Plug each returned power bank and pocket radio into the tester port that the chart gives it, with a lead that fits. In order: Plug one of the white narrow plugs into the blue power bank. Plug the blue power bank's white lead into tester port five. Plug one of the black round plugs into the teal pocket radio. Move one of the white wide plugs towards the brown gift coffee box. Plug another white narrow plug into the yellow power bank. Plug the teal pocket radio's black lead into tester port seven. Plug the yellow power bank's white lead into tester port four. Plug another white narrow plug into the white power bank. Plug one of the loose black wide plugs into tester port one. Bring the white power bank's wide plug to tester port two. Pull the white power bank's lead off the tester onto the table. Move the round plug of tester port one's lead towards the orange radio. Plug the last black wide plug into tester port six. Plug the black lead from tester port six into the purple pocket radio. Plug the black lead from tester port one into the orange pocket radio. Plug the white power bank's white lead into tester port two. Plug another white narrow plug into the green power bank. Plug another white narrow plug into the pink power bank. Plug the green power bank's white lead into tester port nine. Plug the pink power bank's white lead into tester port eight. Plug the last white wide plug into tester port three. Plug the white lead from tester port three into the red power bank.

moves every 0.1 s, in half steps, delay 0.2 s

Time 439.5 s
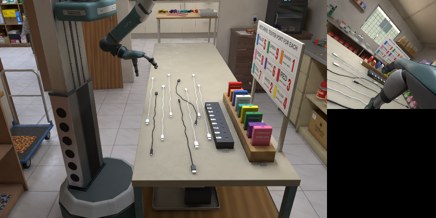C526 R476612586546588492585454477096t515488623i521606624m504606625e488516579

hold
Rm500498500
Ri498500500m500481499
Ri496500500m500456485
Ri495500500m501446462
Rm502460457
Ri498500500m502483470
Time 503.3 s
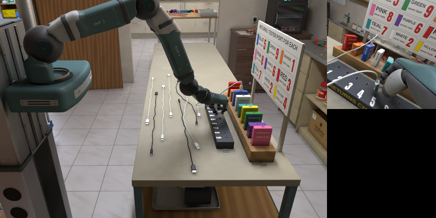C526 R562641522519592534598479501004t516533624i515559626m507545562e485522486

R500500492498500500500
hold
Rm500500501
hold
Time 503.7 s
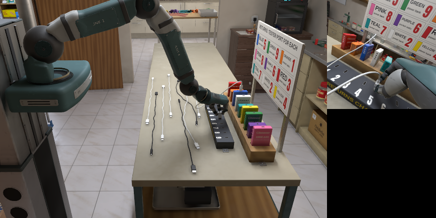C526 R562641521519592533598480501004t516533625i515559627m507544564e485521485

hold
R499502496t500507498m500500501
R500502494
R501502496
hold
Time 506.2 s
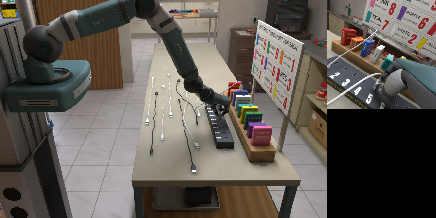C526 R563642520509595529599490502002t516535624i516558626m507545563e486522485

hold
hold
hold
R498506500t502527489i505471487
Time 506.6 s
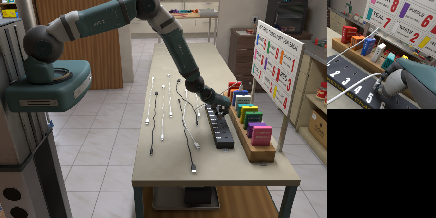C526 R563643520508596528600491502002t516535624i516559626m507545562e486522485

R498502500t500510497i501490497
R498500500t500499500i500501500
Rt500497500i500503500
R498502500t500495500i500504499
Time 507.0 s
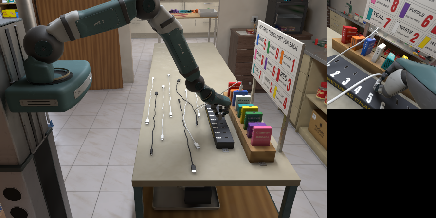C526 R563643520508596528600491502004t516534624i515561627m507545562e486522485

R500500498t500488500i500511498m500499505
R500486494t500492500m500499504
R500470490i499506499m500499507
R497458488500502500500t499500500i499500500m499499507
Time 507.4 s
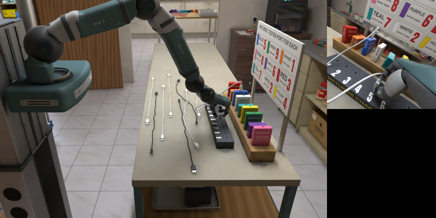C526 R562642520508596528600491502018t516524624i516570625m507544566e485521485

R493446489i500498500m499500506
R486424495500500500500m500500503
R481406499i500498500m500500502
R480400501500498500500
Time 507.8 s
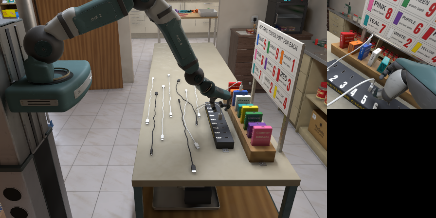C526 R561630518508596528600491502018t515524624i515571625m506543573e481510483

R482406500
R486424501
R488444503
R492470502
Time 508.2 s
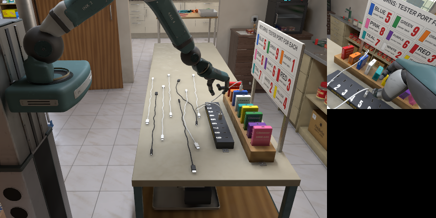C526 R557610517509596528600490502017t515524624i515570625m506543574e472495480

R498490500
hold
hold
hold
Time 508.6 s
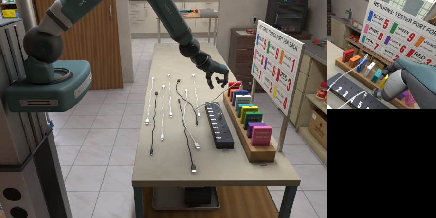C526 R556607518508596528600491502017t515524624i515570625m506543574e470492480

Rt500496501i500505501
Rt500485502i499517502
Rt500473501i500525501
Rt500471498i500528497
Rt501478496i501519496
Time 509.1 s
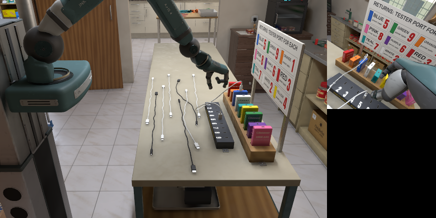C526 R556607518508596528600491502040t515509627i514587627m506543574e470492480

hold
Rt500495499
Ri500501500
hold
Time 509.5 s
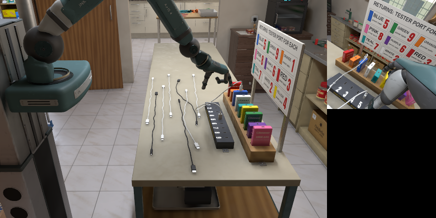C526 R556607518508596528600491502071t515488623i515605623m506543574e470492480

hold
R483500473494496500500t500516501i500483500
R467500442485492498500i500482498
R456498422483492496500t500513498i500485494
R450500416481492497500t500509492i501487484
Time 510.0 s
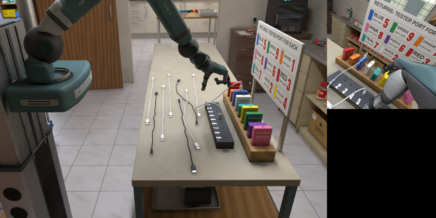C526 R553607512508597523599490506051t515500624i515591624m506543574e469490477

R449502412479490497500t501512484i501489486
R449504410477492500500t501510485i501490491
R449504410479492499500t501511490i501491498
R449506410479494499500t501511496i501489500
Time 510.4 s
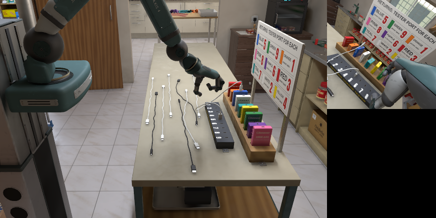C526 R542607493510599509598489513029t516515610i516575608m506543574e464483470

R448508408480494501500t501512499i501495500
R448512408480496501500t500506500i500500499
R451514409480498503500t500500499i501496498m500500499
R450516407482500502500t500498500i500497500m500501500
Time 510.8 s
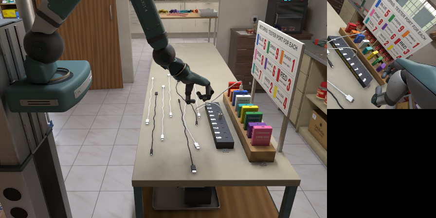C526 R530609473510599494598491519013t517527607i517567608m506543574e460479463

R448518408482500502500t500501500
R448520408482500502500t500503500m500500501
R451518411483502504500t500505498i501495498m500500499
R454518417484502504500t501510496i502489495m500500497
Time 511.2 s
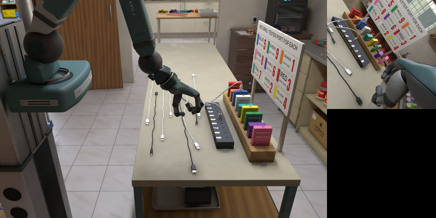C526 R519612454509598481598495520012t517527606i518565608m506544574e459478456

R462514431486502503500t501501500i500501500m500500501
R472510447491502504500t500498502i499505502m500500502
R484506469495502503500
R495502487
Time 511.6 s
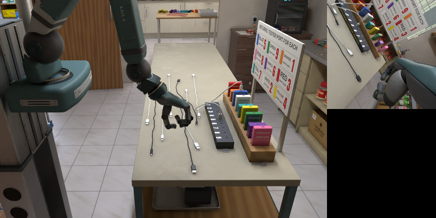C526 R511615440506596472598499519006t518532605i518562607m506543574e459479449

R499500494t500499500
hold
hold
hold
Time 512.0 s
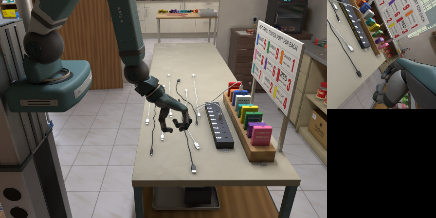C526 R510616438505596471598500518009t517530606i518564607m506544574e459479448

B500500498
B499500494
B497500487
B496500480
B495500472
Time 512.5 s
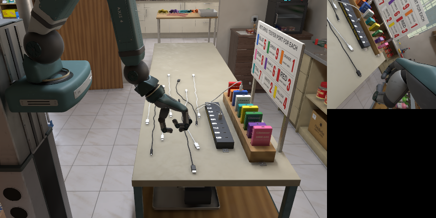C526 R510616437505596471598500517009t517530606i518564607m506544574e458479447

B493500466
B492500460
B491500454
R500500498 B490500448
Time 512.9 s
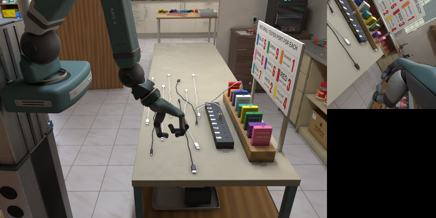C526 R505616427502596471600500509009t517530606i518564607m506544574e454479441

B489501442
B488501437
B487501433
B486501429
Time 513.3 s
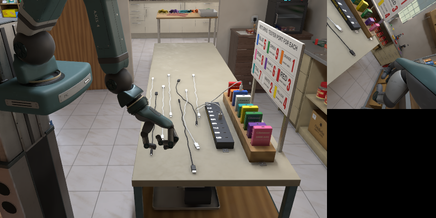C526 R494616409497596471600500492009t517530606i518564607m506544574e445479431

B485501426
B484501423
R498500499 B484501420
B484501417
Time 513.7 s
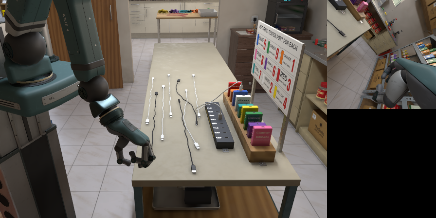C526 R475616390491596472596500471009t517530606i518564607m506544574e432479422

B484501416
B483501415
B483501415
B483501415
